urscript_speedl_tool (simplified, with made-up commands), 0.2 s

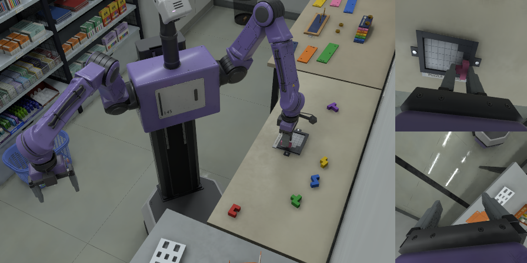R -469 938 759, 0 100 0, 94 0 35, 94. L 301 1194 1190, 0 100 0, -47 0 -88, 27. Base. Camera 1233, -4 69 73, 100 6 0

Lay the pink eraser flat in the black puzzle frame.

right: speedl(in_tool([0.000, 0.000, 0.000, 0.00, 0.00, 0.00]), a=5)
right: rq_move(0)
left: speedl(in_tool([0.000, 0.001, 0.014, 0.00, 0.00, 0.00]), a=5)
left: rq_move(195)
set_base([0.000, 0.000, 0.00])
